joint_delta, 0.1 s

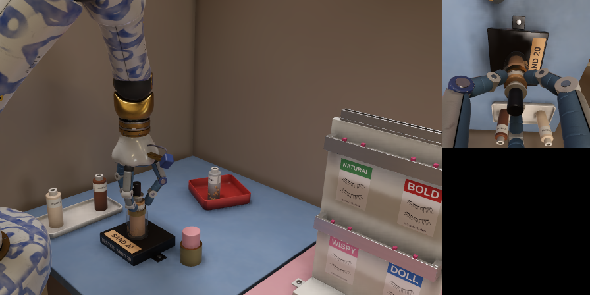R joints 75 39 69 130 -52 48 -107, 387 -102 105, 0 0 -100, -72 69 0, 25, tips 0 -21 146, 17 10 145, -18 10 145. Torso joints 562. Base. Camera -290 -610 543, 85 40 -35, 44 -90 4

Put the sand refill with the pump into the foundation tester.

R494501491505491492508485t500512495i484490492m517491492 B500500500
